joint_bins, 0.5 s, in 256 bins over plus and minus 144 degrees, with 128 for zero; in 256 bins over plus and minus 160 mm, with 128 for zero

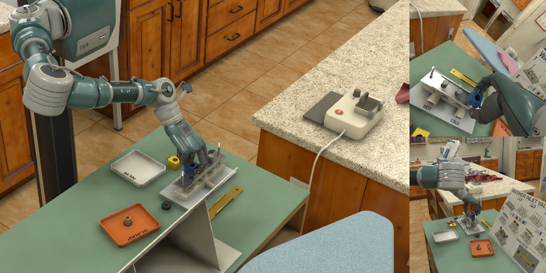R joints 95 38 -114 115 45 -66 94, 534 -58 954, 0 2 -100, 100 -2 0, 36, tips 15 21 124, 24 72 125, 6 72 125, -10 43 56, -22 42 51. Torso joints 747. Base. Camera 1312 -1154 2045, -45 67 -59, 81 59 5

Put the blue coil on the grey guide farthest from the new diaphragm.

127 127 127 127 127 129 129 56 128 128 128 128 128 128 128 128 128 128 128 128 128 128 128 129 128 128 128
